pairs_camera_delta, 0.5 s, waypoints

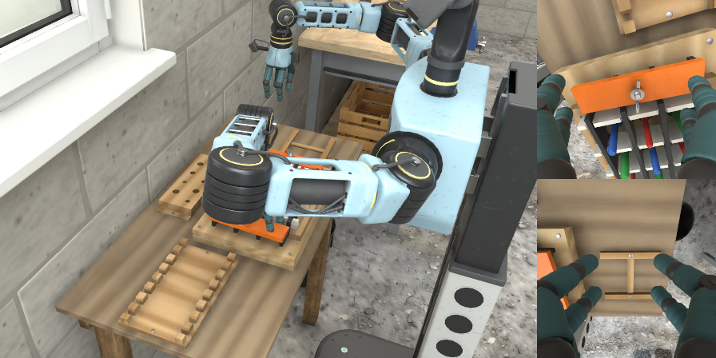R 27 -253 1528, -5 81 59, 36 -54 76, 50, tips 19 -34 131, 19 33 131, -19 33 131, -19 -34 131. L -37 67 1181, -5 80 59, -80 -38 46, 112, tips 18 65 131, 19 -65 131, -19 -65 131, -19 66 131. Base. Camera 836, 4 -81 -59

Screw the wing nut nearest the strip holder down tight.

R: position x=+0 y=+0 z=+0 grip=+1 thumb thumb_x=+0 thumb_y=+0 thumb_z=+0 index index_x=+0 index_y=+0 index_z=+0 middle middle_x=+0 middle_y=+0 middle_z=+0 ring ring_x=+0 ring_y=+0 ring_z=+0 | L: position x=-1 y=-2 z=+7 rotation rx=+0.0 ry=-0.4 rz=-0.3 grip=-40 thumb thumb_x=+0 thumb_y=-22 thumb_z=+0 index index_x=+0 index_y=+23 index_z=+0 middle middle_x=+0 middle_y=+23 middle_z=+0 ring ring_x=+0 ring_y=-23 ring_z=+0 | base forward=+0 left=+0 turn_left=+0.0
